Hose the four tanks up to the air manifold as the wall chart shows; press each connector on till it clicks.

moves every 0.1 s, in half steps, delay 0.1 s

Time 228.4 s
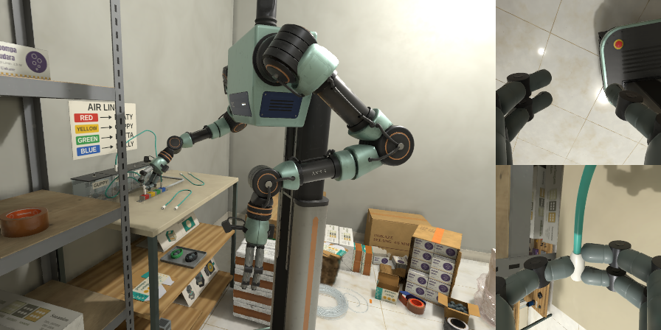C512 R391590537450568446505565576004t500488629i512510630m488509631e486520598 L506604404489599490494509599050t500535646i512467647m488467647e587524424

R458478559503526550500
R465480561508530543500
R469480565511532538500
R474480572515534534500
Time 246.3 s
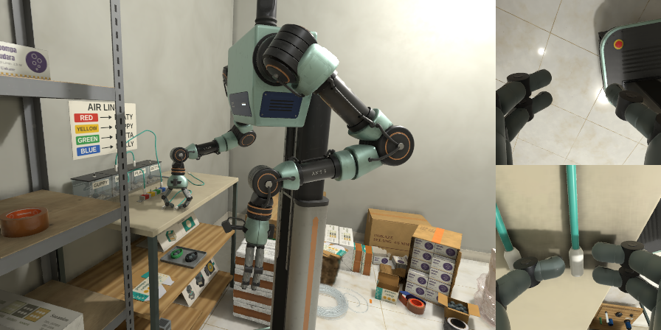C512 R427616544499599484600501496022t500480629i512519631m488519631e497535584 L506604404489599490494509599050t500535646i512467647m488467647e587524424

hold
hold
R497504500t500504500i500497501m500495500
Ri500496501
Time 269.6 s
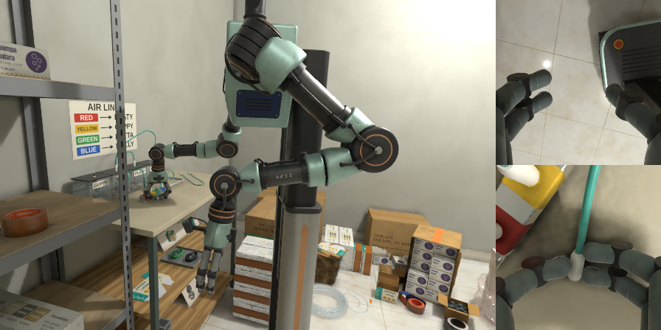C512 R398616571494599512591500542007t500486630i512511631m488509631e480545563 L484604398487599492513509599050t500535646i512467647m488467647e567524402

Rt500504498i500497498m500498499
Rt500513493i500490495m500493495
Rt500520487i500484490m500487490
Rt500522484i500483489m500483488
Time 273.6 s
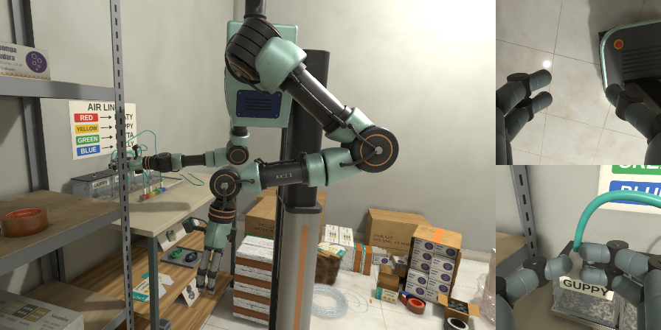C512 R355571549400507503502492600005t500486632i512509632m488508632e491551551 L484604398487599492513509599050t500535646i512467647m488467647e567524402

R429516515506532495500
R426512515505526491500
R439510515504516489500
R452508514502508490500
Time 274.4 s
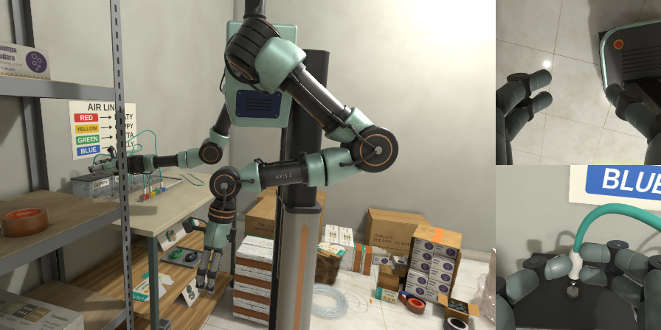C512 R332576556406515531529486595005t500486632i512509632m488508632e465549538 L484604398487599492513509599050t500535646i512467647m488467647e567524402

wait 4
R503498500
hold
hold
hold
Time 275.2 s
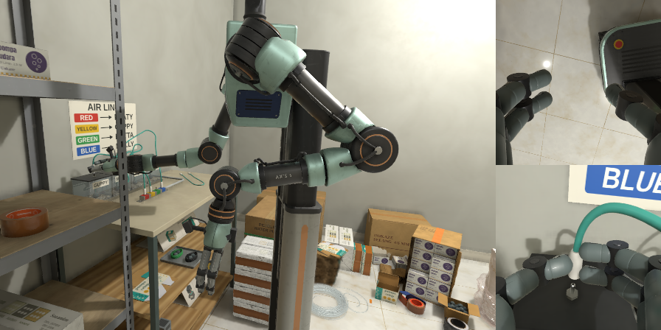C512 R332576556406516531529486595005t500486632i512509632m488508632e464549538 L484604398487599492513509599050t500535646i512467647m488467647e567524402

R502502499
R504504499497500500500
R504506499496500501500
R504510499497500500500
R502512499
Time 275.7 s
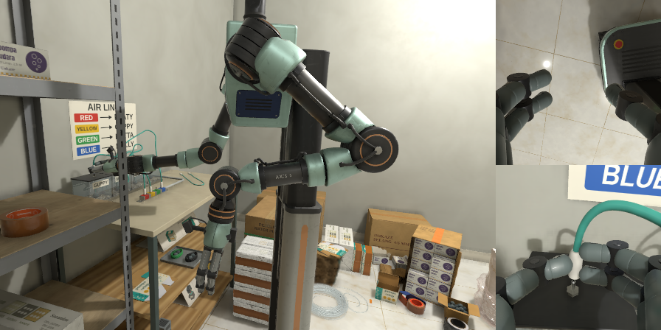C512 R332577556406516531529487595005t500486632i512509632m488508632e465549538 L484604398487599492513509599050t500535646i512467647m488467647e567524402

R502514499
R502510499
R502508499
hold
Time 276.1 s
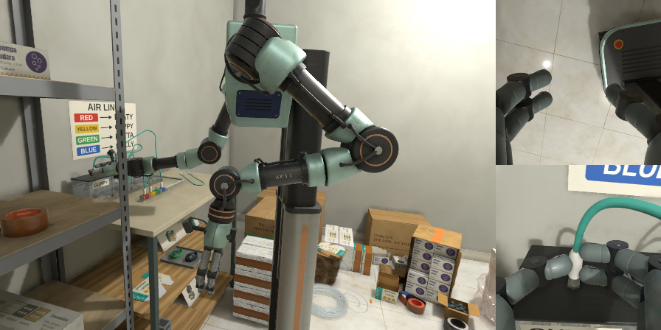C512 R333579556406516531529488595005t500486632i512509632m488508632e464549537 L484604398487599492513509599050t500535646i512467647m488467647e567524402

R503506500499500498500
hold
hold
hold
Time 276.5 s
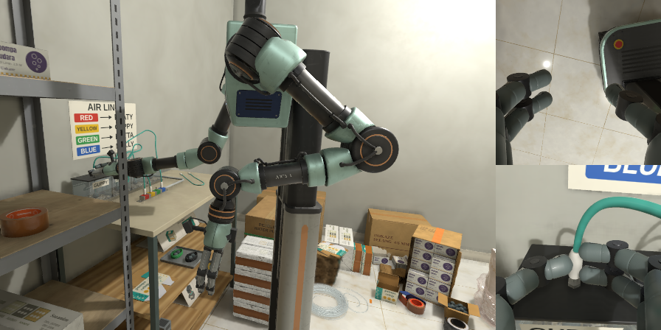C512 R332580556406516530529488595005t500486632i512509632m488508632e464549537 L484604398487599492513509599050t500535646i512467647m488467647e567524402

hold
R503510500
R503516500
R503520500
R503522500
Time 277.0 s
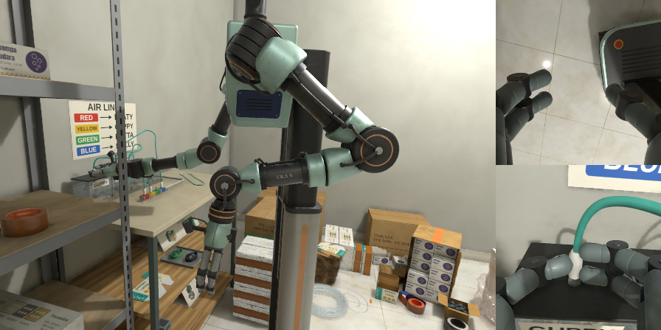C512 R332581556406516531529488595005t500486632i512509632m488508632e463549537 L484604398487599492513509599050t500535646i512467647m488467647e567524402

R503528500
R503532500
hold
hold
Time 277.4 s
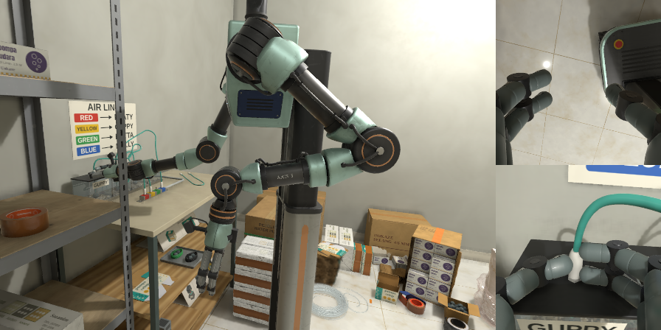C512 R332582556406515531529488595005t500487632i512509632m488508632e462548537 L484604398487599492513509599050t500535646i512467647m488467647e567524402

R503516500
R503510500
R503506500
R503502500
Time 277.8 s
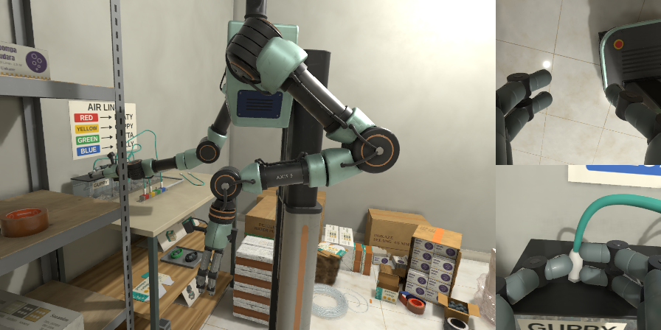C512 R332582556406516530529488595005t500487632i512509632m488508632e462548537 L484604398487599492513509599050t500535646i512467647m488467647e567524402

R503500500
hold
hold
R503498500
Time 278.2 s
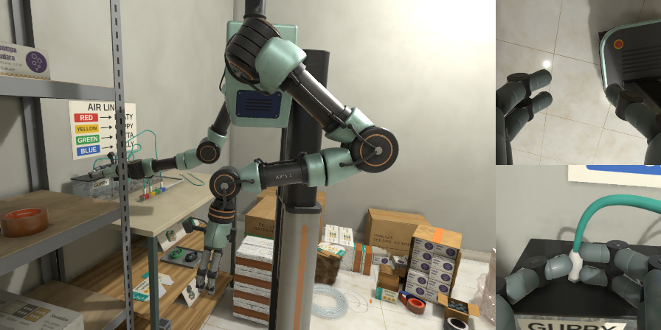C512 R332582556406517530529488595005t500486632i512509632m488508632e463549537 L484604398487599492513509599050t500535646i512467647m488467647e567524402

R503494500
hold
R503496500
Rt500517486i500487490m500487490
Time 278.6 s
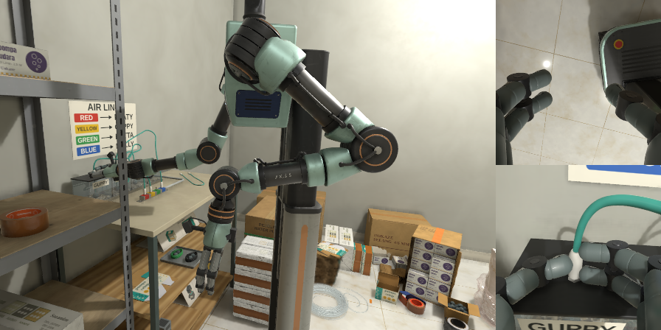C512 R332582556406517530529488595005t500486632i512509632m488508632e463549537 L483604398487599492513509599050t500535646i512467647m488467647e567524402

Rt500505494i500500496m500500496
Rt500495499i500509498m500510498
Rt500493500i500511499m500512499
Rt500492500i500511500
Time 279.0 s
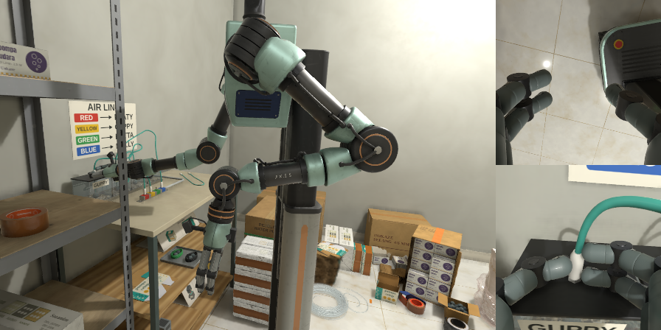C512 R332582556406517530529488595011t500485630i512513630m488512630e463549537 L483604398487599492513509599050t500535646i512467647m488467647e567524402

Rt500496499i500505500
Rt500499499i500501500m500501500
hold
hold
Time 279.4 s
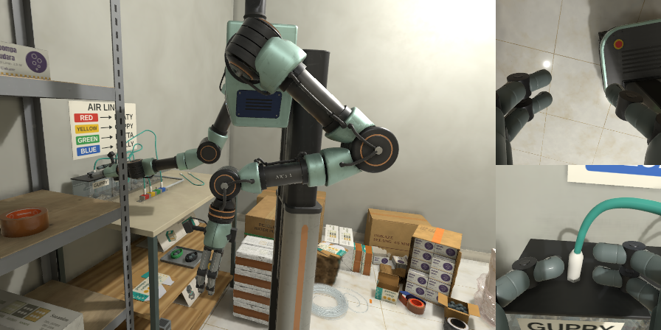C512 R333582556406517530529488595023t500479629i512520630m488519631e463549537 L484604398487599492513509599050t500535646i512467647m488467647e567524402

hold
R522496492501500504500
R545496485501500507500
R574494477501500510500
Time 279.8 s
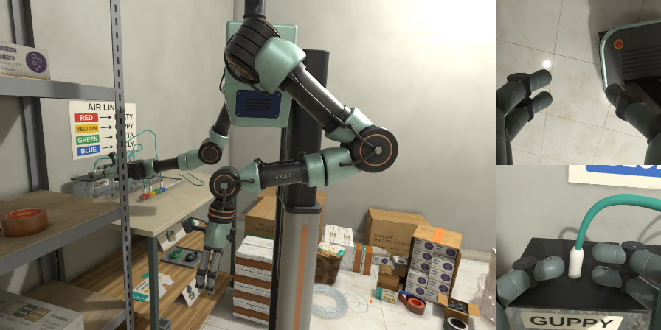C512 R335582555406515531529488595023t500479630i512519630m488519631e465549537 L483604398487599492513509599050t500535646i512467647m488467647e567524402

R596490469500498513500
R605490464500498513500
R611490461500498513500
R611490461499498511500
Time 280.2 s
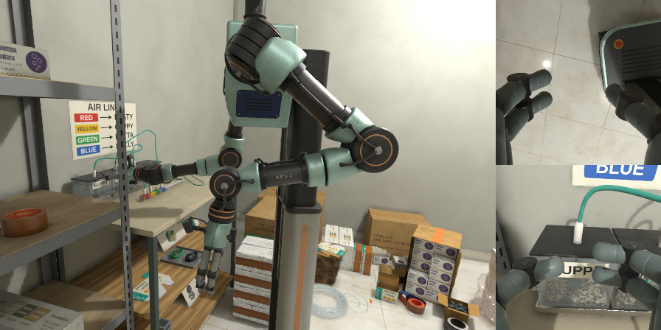C512 R356580548405508530529490595023t500479630i512519630m488519631e485554535 L484604398487599492513509599050t500535646i512467647m488467647e567524402

R609492466502496512500
R607494478510496512500
R607496494520494512500
R597496513536486512500
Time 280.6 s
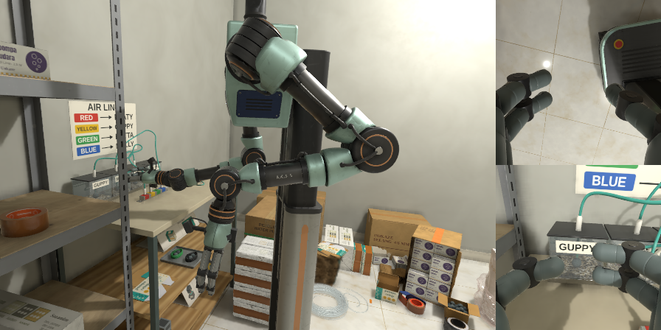C512 R380579542404499527527488595023t500479630i512519630m488519631e508554532 L484604398487599492513509599050t500535646i512467647m488467647e567524402

R573496528550478513500
R551500533556470513500
R531500531556466513500
R520500527556462513500
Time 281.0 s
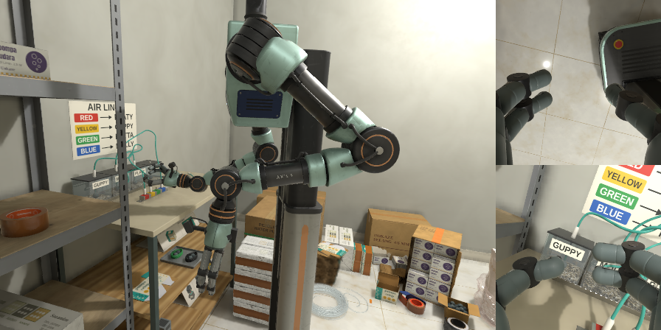C512 R395578547402484505512455588023t500479630i512519630m488519631e521548545 L484604398487599492513509599050t500535646i512467647m488467647e567524402

R512500524553458510500
R509500524550456507500
R508500522549454506500
R508502525549452503500
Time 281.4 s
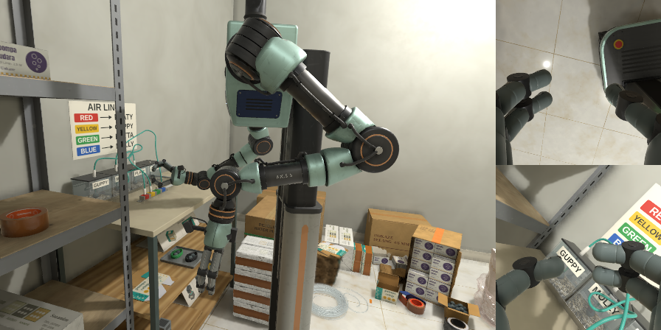C512 R398578551408482466491424564023t500479630i512519630m488519631e516541566 L484604398487599492513509599050t500535646i512467647m488467647e567524402

R508506528546454498500
R508508535547452494500
R509508539548452491500
R513510547548456489500
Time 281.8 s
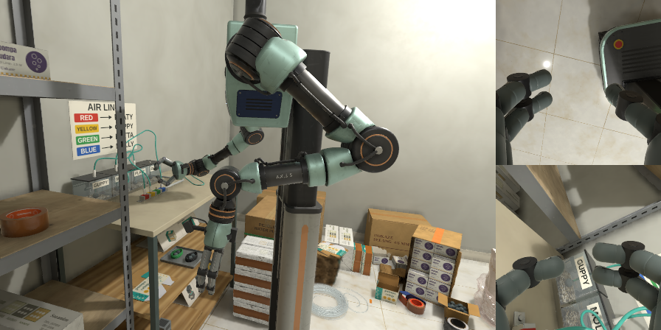C512 R401580558427503432472407526023t500479630i512519630m488519631e506532582 L484604399487599492513509599050t500535646i512467647m488467647e567524402

R516512557550458484500
R520512567549460477500
R520510577551464473500
R524510587554468471500
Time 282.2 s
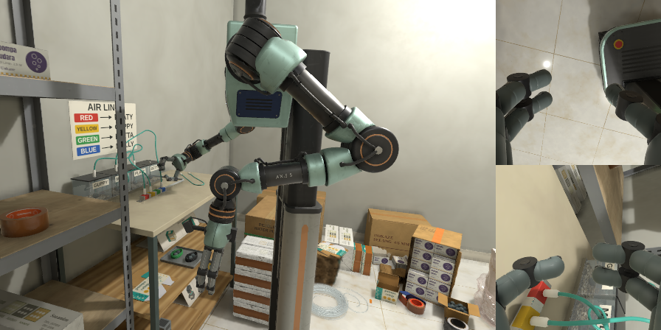C512 R405584571454540421458411480023t500480630i512519630m488519631e496521593 L484604399487599492513509599050t500535646i512467647m488467647e567524402

R527510595554474468500
R530506598550482466500
R531504599550486466500
R534502602551490465500
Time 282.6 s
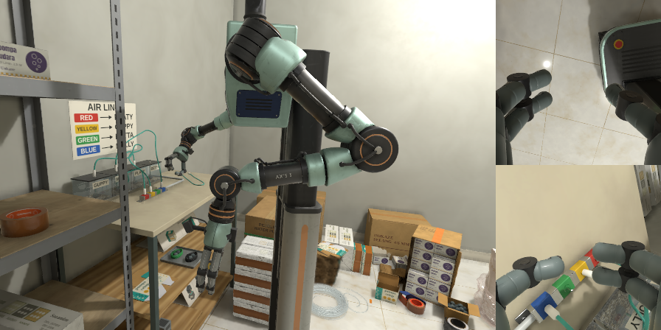C512 R412587593482576438446439442023t500480630i512519630m488519631e489511598 L484604399487599492513510599050t500535646i512467647m488467647e567524402

R535498598548496467500
R540496600548500467500
R541494599548504467500
R540488597550506469500
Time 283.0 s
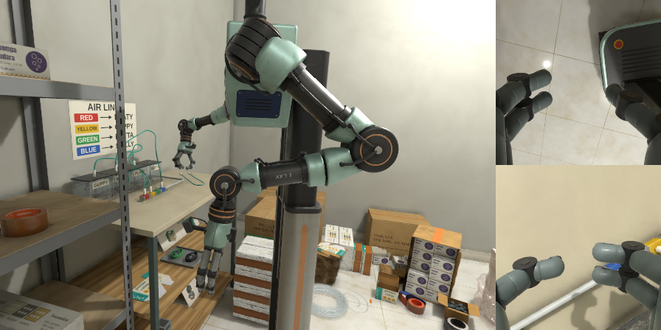C512 R421588617505595469437479425023t500480630i512519630m488519631e485506600 L484604399487599492513509599050t500535646i512467647m488467647e567524402

R542486593551508470500
R542484593554512471500
R543480592555514475500
R543480582554514478500
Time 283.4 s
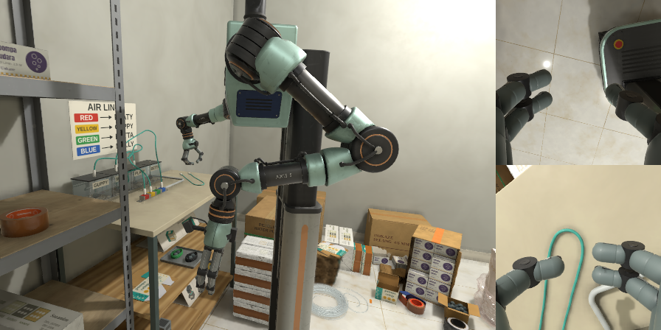C512 R430584640526596506431523432023t500480630i512519630m488519631e482505600 L484604399487599492513509599050t500535646i512467647m488467647e567524402

R543482576554514478500
R537486560549512480500
R530488545542510485500
R522494529532508489500
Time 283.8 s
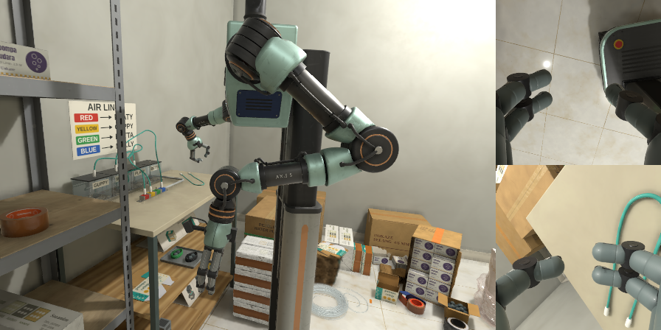C512 R439580657542583537431556454023t500480630i512519630m488519631e481508599 L484604399487599492513509599050t500535646i512467647m488467647e567524402

R514496514520504493500
R507498505
hold
hold
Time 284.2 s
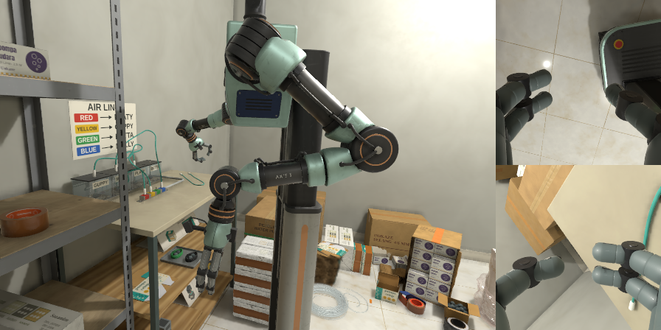C512 R442579660547576546432564464023t500480630i512519630m488519631e481511597 L484604399487599492513509599050t500535646i512467647m488467647e567524402

R500498497
hold
hold
hold
R502498496
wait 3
B498496500
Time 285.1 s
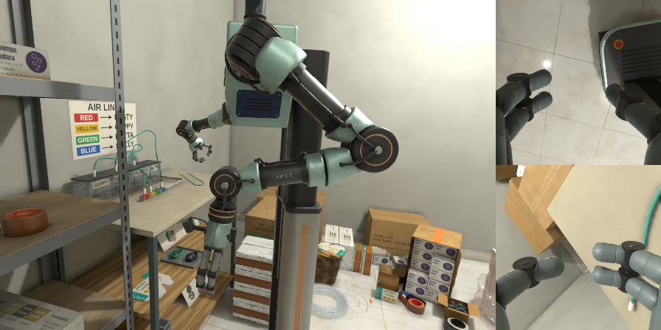C512 R442580660547576546432564464023t500480630i512519630m488519631e481511597 L484604399487599492513509599050t500535646i512467647m488467647e567524402

B494486500
B488472500
R504504507500500500500 B482460500
B478453499
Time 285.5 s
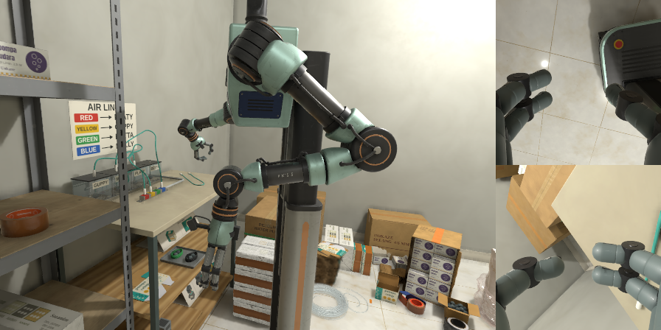C512 R444578667547575546432564464023t500480630i512519630m488519631e483511603 L486605406487599493513509599050t500535646i512467647m488467647e569524408

B478451499
B479452500
B482461500
B488473500
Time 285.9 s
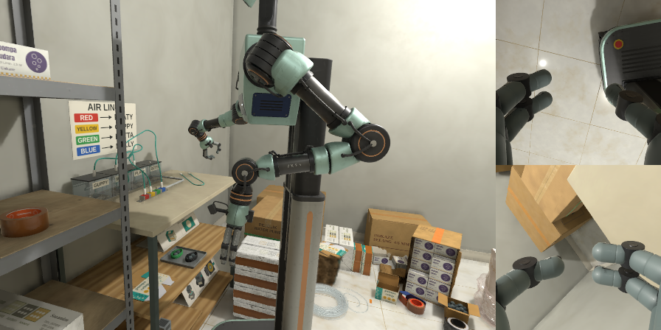C512 R453580692547576546432564464023t500480630i512519630m488519631e491512625 L495604430487599492513510599050t500535646i512467647m488467647e577524430

B495489500
hold
hold
hold
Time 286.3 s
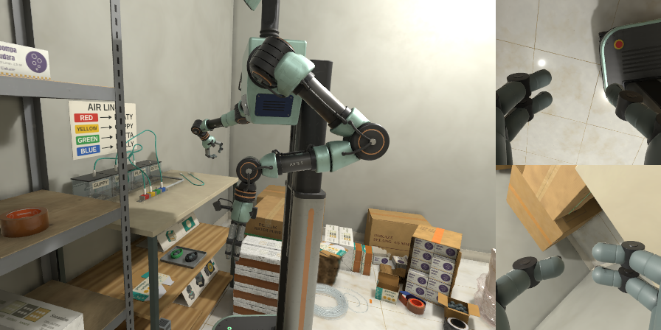C512 R455579695547575546432564464023t500480630i512519630m488519631e494511633 L496604434487599492514510599050t500535646i512467647m488467647e580524436

hold
hold
hold
hold
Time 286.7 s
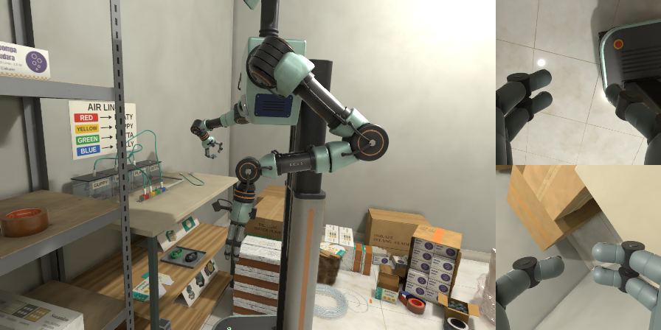C512 R455580696547576546432564464023t500480630i512519630m488519631e494512632 L496604434487599492513510599050t500535646i512467647m488467647e580524437

hold
hold
R499494490477492498500
R497492481453484497500
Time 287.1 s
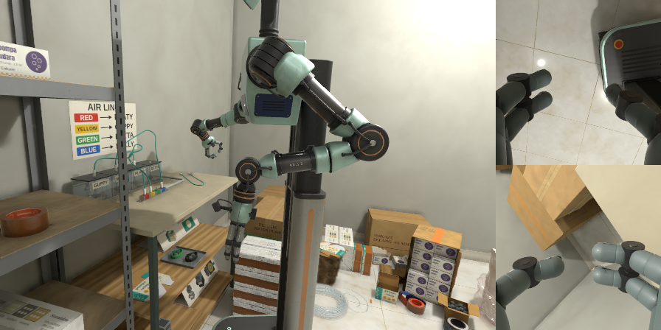C512 R455580695547576545433563462023t500480630i512519630m488519631e494512632 L496604434487599492514509599050t500535646i512467647m488467647e580524437

R494492477444478502500
R490496472441472508500
R483504470442468518500
R474514469448468528500
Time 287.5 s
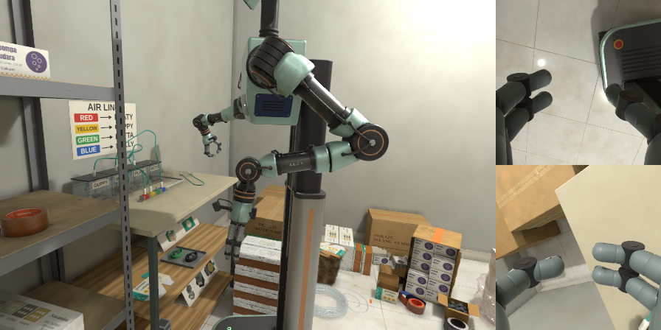C512 R452579689538591517442537428023t500480630i512519630m488519631e493506635 L496604434487599492513510599050t500535646i512467647m488467647e580524437

R463524468454466539500
R455534468462466548500
R446538467470470554500
R440536469478476561500
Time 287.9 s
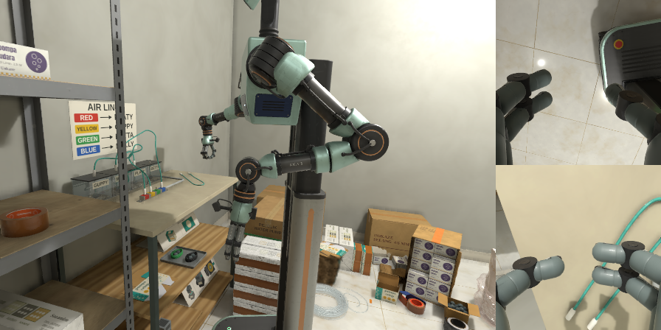C512 R443586682507599491459495409023t500480630i512519630m488519631e494503636 L496604434487599492514509599050t500535646i512467647m488467647e580524437

R436532473487484566500
R434526480498490569500
R435518492507500570500
R440510500515512568500
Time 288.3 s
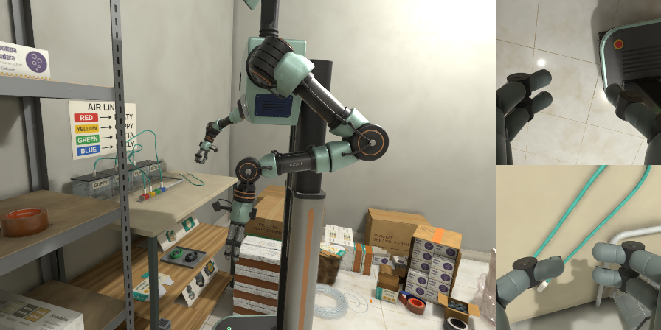C512 R427593677461590483478473406023t500480630i512519630m488519631e499504636 L496604434487599492513509599050t500535646i512467647m488467647e580524437

R455504512522524557500
R469502519526532546500
R484502518523536530500
R496504514517536517500
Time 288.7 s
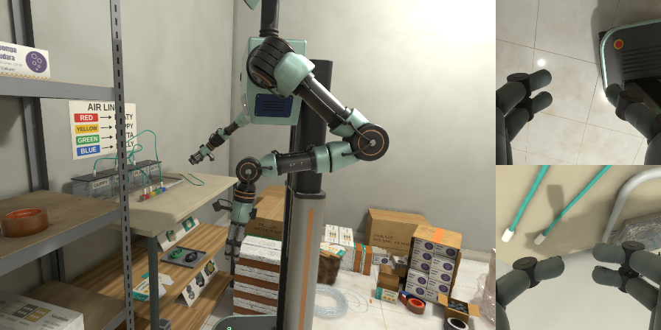C512 R417593681428569507470479407023t500480630i512519630m488519631e507505636 L496604434487599492513510599050t500535646i512467647m488467647e580524437

R499504508513536510500
R505508503511536501500
R512510498508536491500
R515510490503534482500
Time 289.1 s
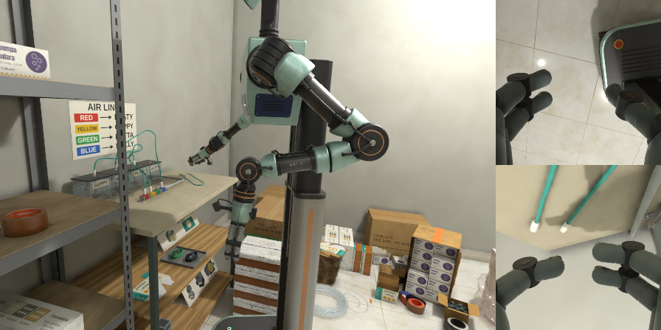C512 R418595684431564533447487416023t500480630i512519630m488519631e511505636 L496604434487599492513510599050t500535646i512467647m488467647e580524437

R520512480497534474500
R522512476493530470500
R525510471486526462500
R530510464478524456500
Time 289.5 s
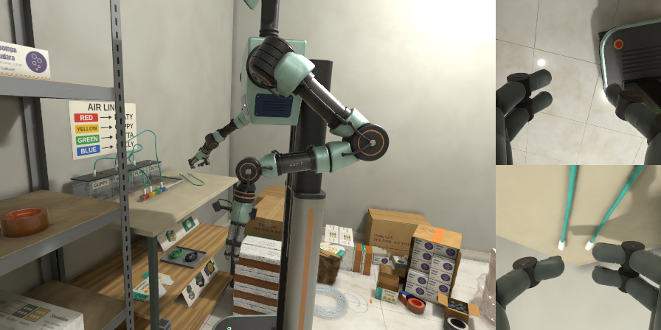C512 R423598680456577545427497432023t500480630i512519630m488519631e510505636 L496604434487599492514509599050t500535646i512467647m488467647e580524437

R531516466466518456500
R530524470455512459500
R519526479457506471500
R507524489467500486500
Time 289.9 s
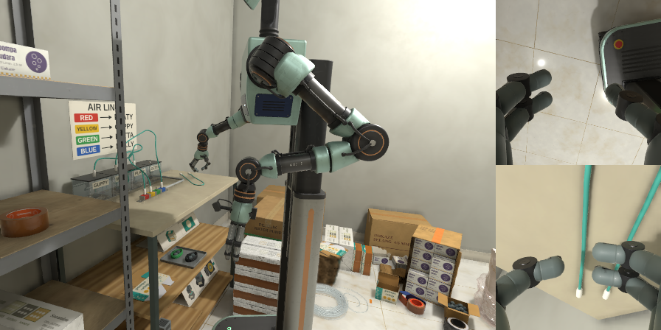C512 R430603673487596524420504440023t500480630i512519630m488519631e504510634 L496604434487599492513509599050t500535646i512467647m488467647e580524437

R502514496481500495500
R502504499494500500500
hold
hold
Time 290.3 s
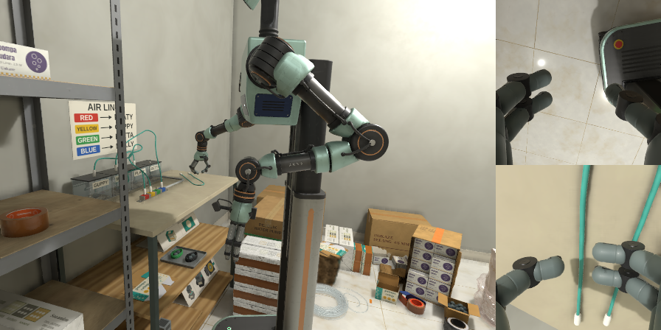C512 R430607672491599512420500440023t500480630i512519630m488519631e499515631 L496604434487599492513509599050t500535646i512467647m488467647e580524437

R502496499
hold
R499502498
R497512497500504500500
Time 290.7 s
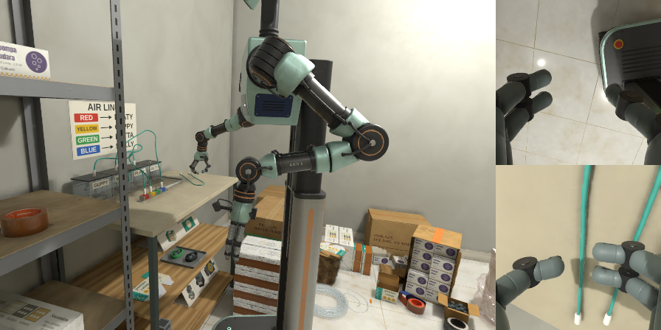C512 R430607672491599513420500440023t500480630i512519630m488519631e499515631 L496604434487599492513510599050t500535646i512467647m488467647e580524437

R496524495500506500500
R495534494500508500500
R495536494500508500500
R499530496
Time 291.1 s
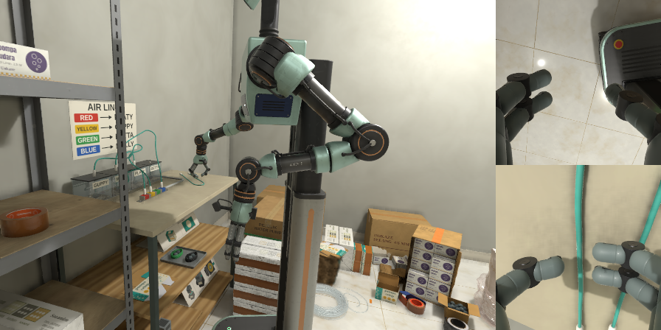C512 R429613672491599513417500444023t500480630i512519630m488519631e496520627 L496604434487599492513509599050t500535646i512467647m488467647e580524437

R500520497
R500512497
R500506497
hold
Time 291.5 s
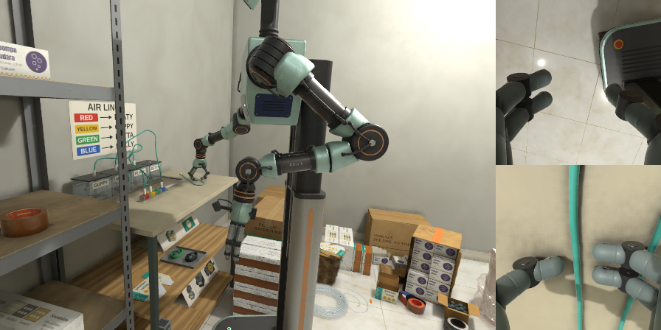C512 R429617671491599513417500445023t500480630i512519630m488519631e493524624 L496604434487599492514510599050t500535646i512467647m488467647e580524437

Ri500500501
Rt500503500i500499501m500497500
Rt500506500i500496501m500495500
Rt500505500m500495500
Rt500504500i500496501m500495500
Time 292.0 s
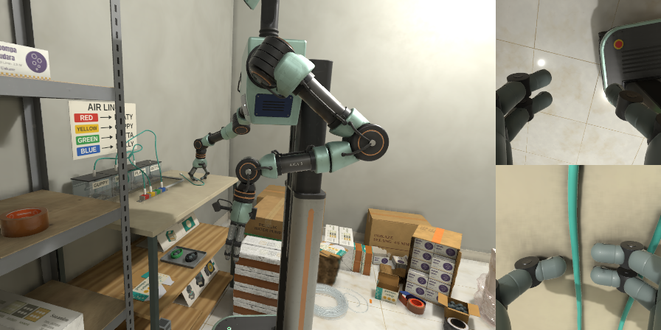C512 R429617671491599513417500445018t500482630i512518630m488517631e493524624 L496604434487599492513509599050t500535646i512467647m488467647e580524437

Rt500503500i500496501m500495500
Rt500503500i500496501m500495500
Rt500503500i500496501m500495500
Rt500504500i500496501m500495500
